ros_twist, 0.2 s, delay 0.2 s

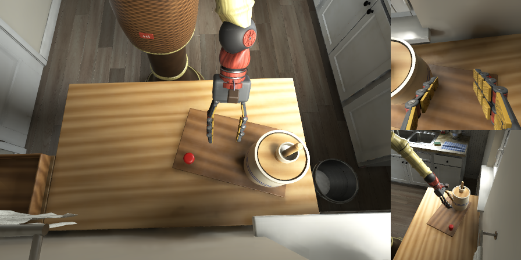R 616 366 222, 59 7 -81, 11 -99 0, 71. Camera 815 314 828, -31 -6 -95, -16 99 -1

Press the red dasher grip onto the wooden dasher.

twist: {linear: {x: 0.063, y: -0.171, z: -0.146}, angular: {x: -0.02, y: -0.02, z: -0.26}}
gripper: {position: 0.071}
